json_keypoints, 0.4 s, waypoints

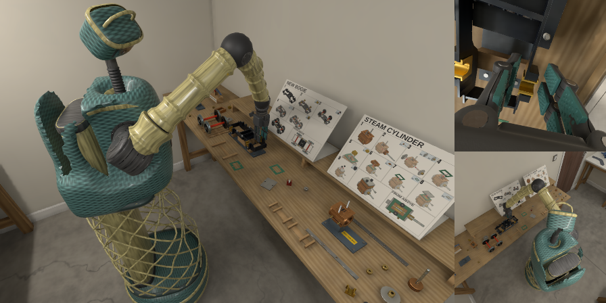R 702 170 80, 0 -1 -100, 96 27 0, 36. Base. Camera 266 -975 883, 16 79 -60, 97 -22 -4
{"arm": {"points": [701.8, 171.5, 199.6, 675.3, 162.8, 79.6, 729.5, 178.2, 79.7]}, "base": [0.0, 0.0, 0.000]}

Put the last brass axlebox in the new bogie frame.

{"arm": {"points": [698.5, 158.3, 263.4, 676.0, 151.8, 142.4, 730.0, 167.7, 144.6]}}
